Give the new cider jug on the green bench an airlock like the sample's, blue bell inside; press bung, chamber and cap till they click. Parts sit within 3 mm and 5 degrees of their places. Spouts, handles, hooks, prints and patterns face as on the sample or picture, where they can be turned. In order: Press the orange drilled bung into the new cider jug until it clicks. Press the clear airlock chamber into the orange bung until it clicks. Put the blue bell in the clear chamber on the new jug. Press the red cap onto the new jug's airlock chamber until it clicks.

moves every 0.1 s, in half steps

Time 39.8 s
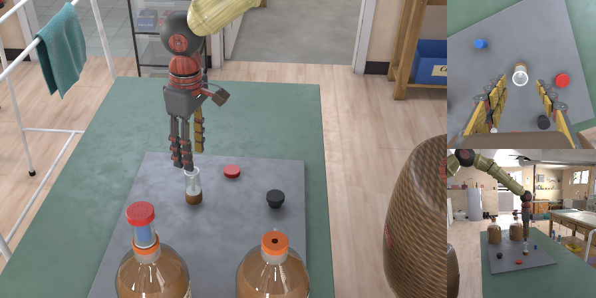C539 R481665453500600500547500588054e570539443

hold
hold
hold
R503508501
R500522500
R500536500
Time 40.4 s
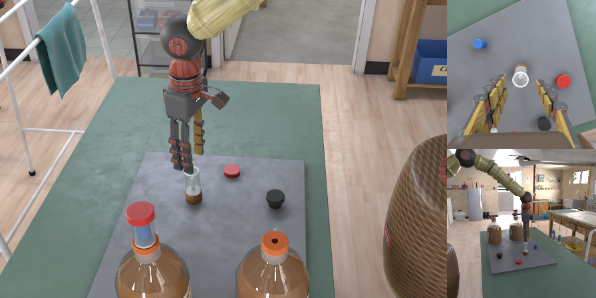C539 R481668453500600500547500588054e569540443

R498544501500500500500
R501546502
R503544501500500500474
R504534500
R504526500
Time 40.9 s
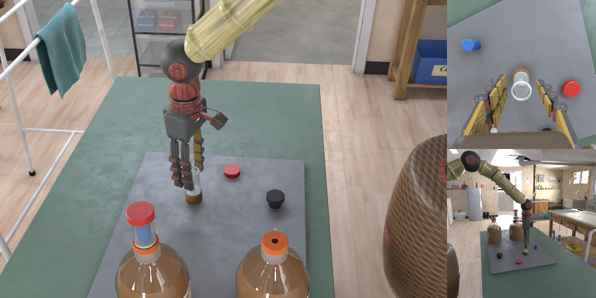C539 R480679453500600500547500588054e564546444

R503512501
hold
hold
hold
hold
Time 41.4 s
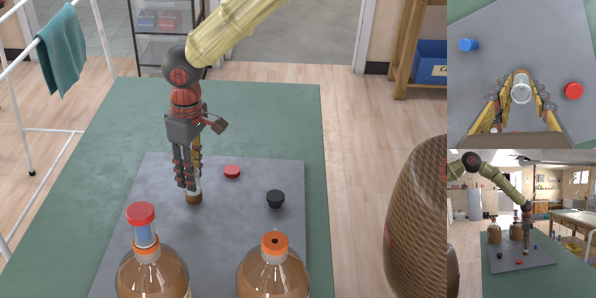C539 R480682453500600500547500588033e563547444

hold
R503486501
R503472501500500500495
R503448501
R504430500
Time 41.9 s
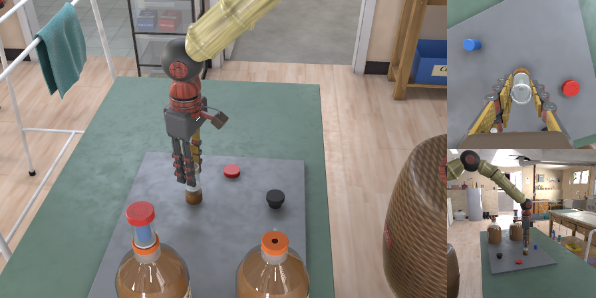C539 R481677453500600500547500588032e565544443

R506408493
R510398487
R515396476
R519400465
R525406452
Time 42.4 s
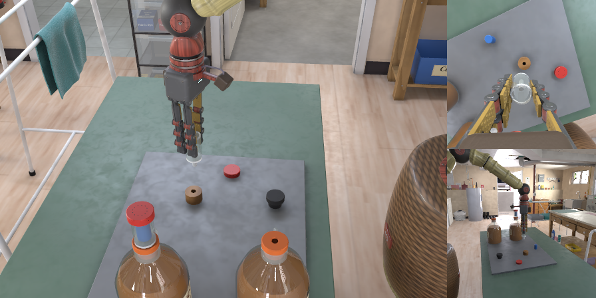C539 R483652448499600500547500588032e577533440

R529412441
R535424432
R537432426
R541440420
R542448418
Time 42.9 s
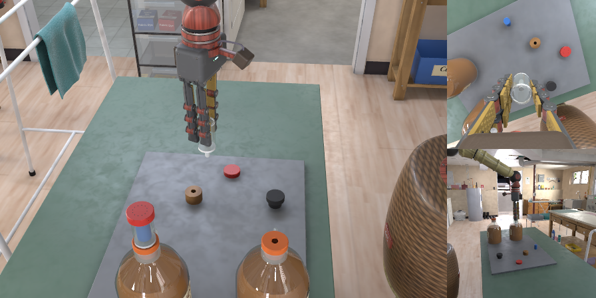C539 R492632429500600501547500588032e591525433

R545456414
R546462412
R545468410
R546476407
R546480407
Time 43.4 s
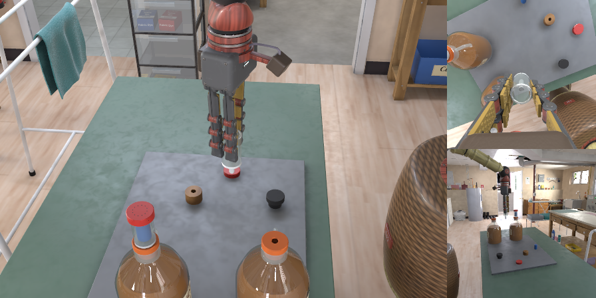C539 R502624407500600501547499588032e601521427

R546484407
R548486406
R547492409
R542496418
R535498430
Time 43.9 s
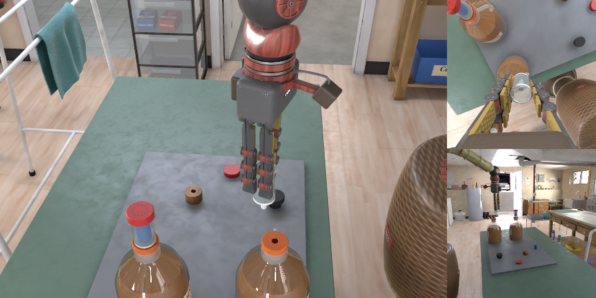C539 R515621380500600501547499588032e607519422

R525498452
R516500473
R509500490
hold
hold
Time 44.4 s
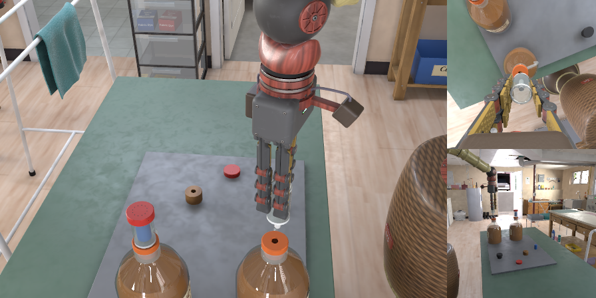C539 R519621373500600500547500588032e607519420

R501506502498500501490
R500516500
R500526500
R500530500
R501528502
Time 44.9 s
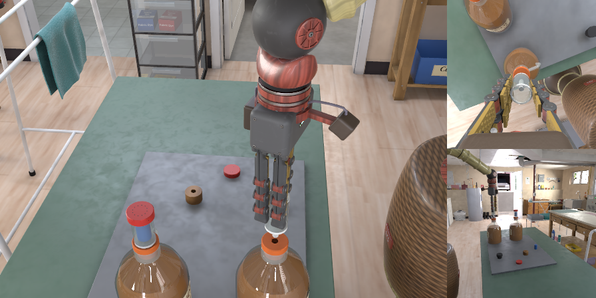C539 R518627372500600500547500588032e606520419

R502522504
R503518503
R503520503
R503518501
R503514501
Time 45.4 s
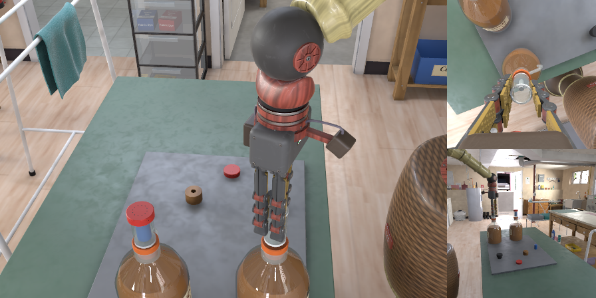C539 R518633372500600500547500588031e604522418

hold
hold
R503506503
R503510503502500499500
R505516502
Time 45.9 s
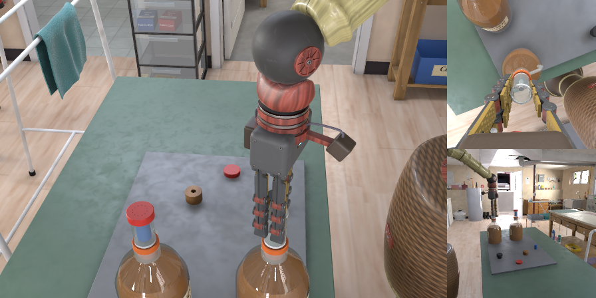C539 R518634372500600500547500588031e603522418

R506520504
R506524504
R506526504501500497500
hold
hold
R506520504
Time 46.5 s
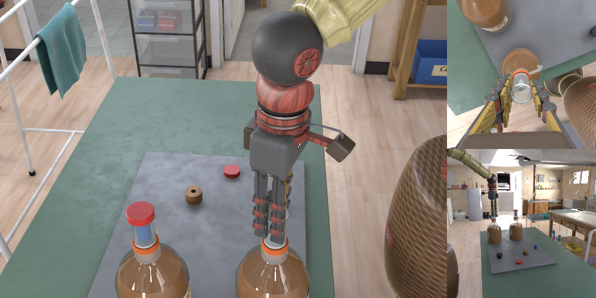C539 R518634372500600500547500588031e603522417

R505512502500500500500
R503504503
R503498501
R503494501498500501500
R503492501
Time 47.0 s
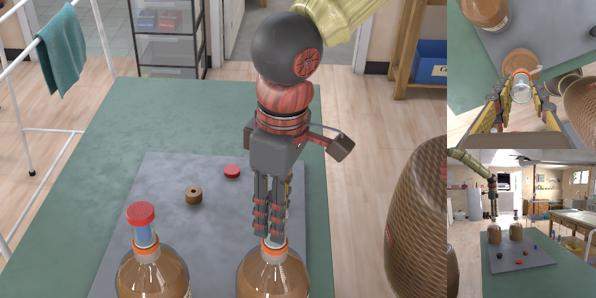C539 R518634372500600500547500588031e603522417

hold
hold
R503490501498500501516
hold
hold
hold
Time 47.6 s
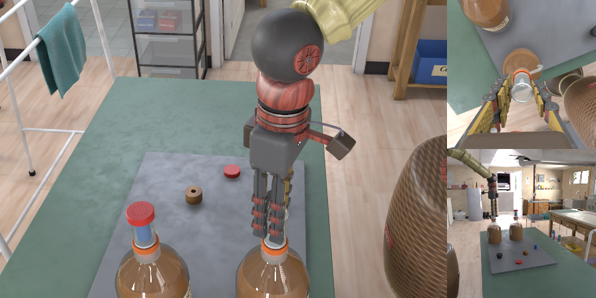C539 R518633372500600500547500588037e604522418

hold
hold
hold
hold
hold
R503486503501500502495
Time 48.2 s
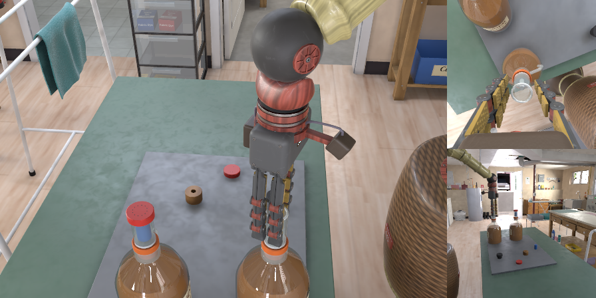C539 R518633372500600499547500588047e604522418

R503474503
R502454504500500500500
R500444504
R494448511
R485464520
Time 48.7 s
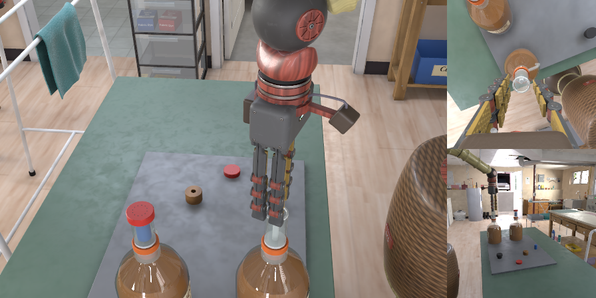C539 R517623373500600500547500588042e607520420

R470482535
R458496547
R444512562
R437526570
R435538575
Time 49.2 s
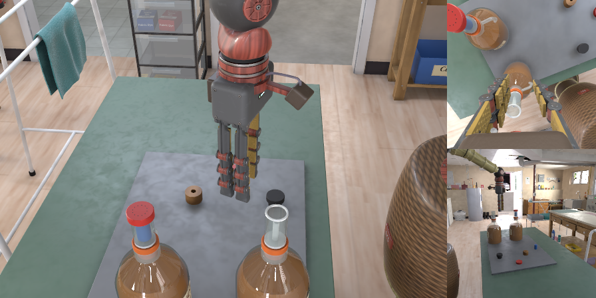C539 R504624386500600499547500588042e599522421

R434540573
R436544572
R437546570
R439550569
R439552571
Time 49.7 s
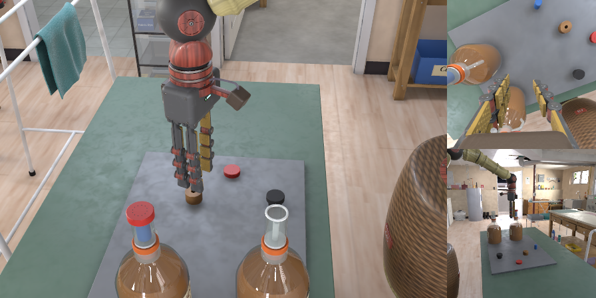C539 R486637405501600499547500588042e583529425

R439554569
R439556569
R440558566
R442558565
R443560565
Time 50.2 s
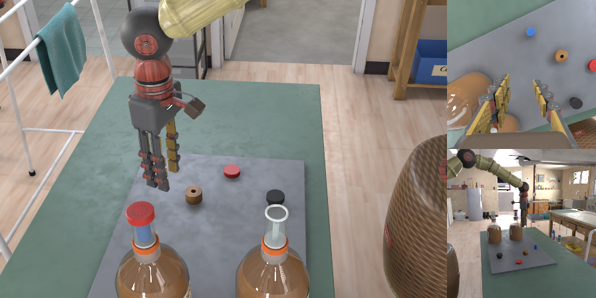C539 R471651421501600499547500588042e566540430

R443562563
R446566561
R449568558
R458568547
R468560536
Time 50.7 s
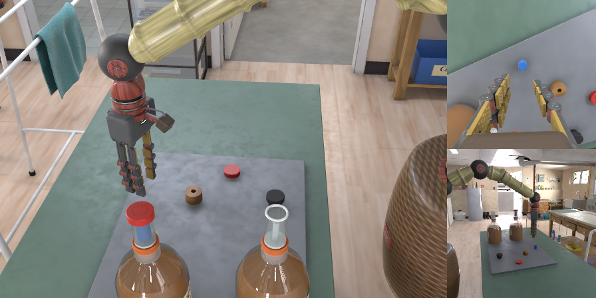C539 R455671438501600499547500588042e551556437

R484544518
R496528506
R501510502
R503500501
hold
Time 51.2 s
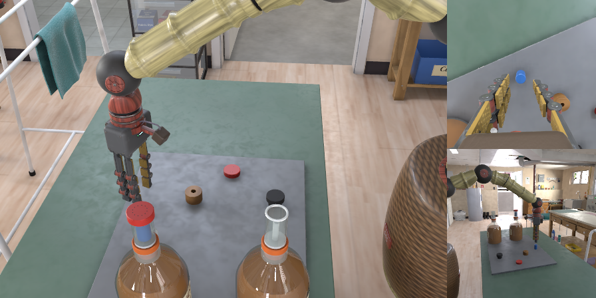C539 R453678440500600500547500588042e548560438

hold
R501508502
R500520500
R500530500
R500534500500500500476
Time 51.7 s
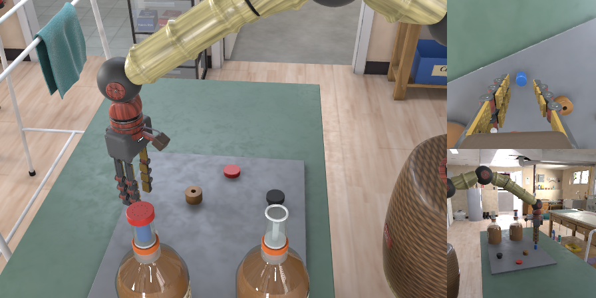C539 R452682440500600500547500588042e546563438

R503530501
R503520501
hold
R503500503
hold
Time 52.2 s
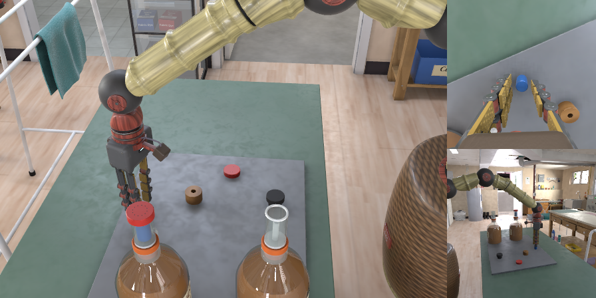C539 R452687440500600500547500588031e545565438

hold
hold
hold
R503486501
R503472501500500500497
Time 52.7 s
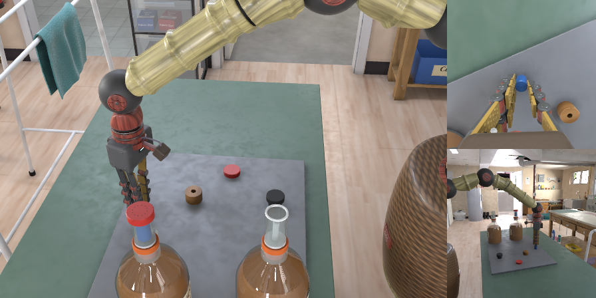C539 R452687440500600500547500588021e545565438

R504446500
R508426499
R510404493
R515396489
R521392482
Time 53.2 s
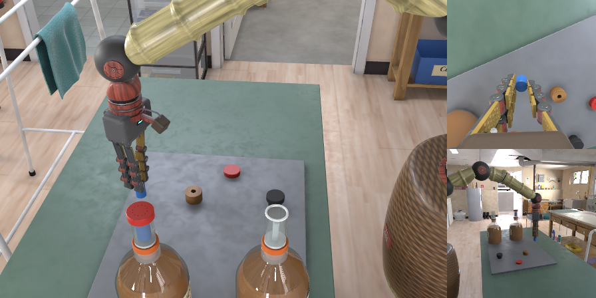C539 R454667438500600500547500588021e552555437

R527396477
R533400470
R538402463
R547408457
R551414453
